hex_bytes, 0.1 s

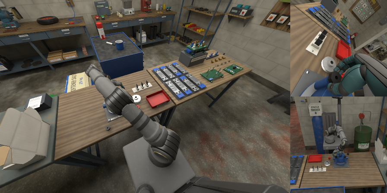R -193 526 483, 0 100 0, 99 0 12, 28, tips 13 18 104, 20 59 105, 5 59 105. Base. Camera 659, 0 78 63, 100 0 0

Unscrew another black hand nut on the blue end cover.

800800800800800800AE68007E48008008008008007F0801800800800
